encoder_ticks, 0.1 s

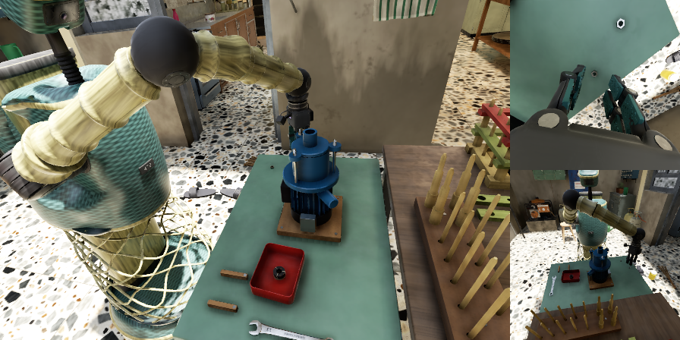R joints 121 -11 63 88 -54 -64 42, 597 335 76, 0 -1 -100, -65 76 0, 43. Torso joints 448. Camera 891 -493 597, -42 71 -57, 89 43 -13
3429,1927,2769,3051,1439,1325,2523,43,448

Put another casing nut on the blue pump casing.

3429,1926,2768,3051,1438,1327,2524,43,448
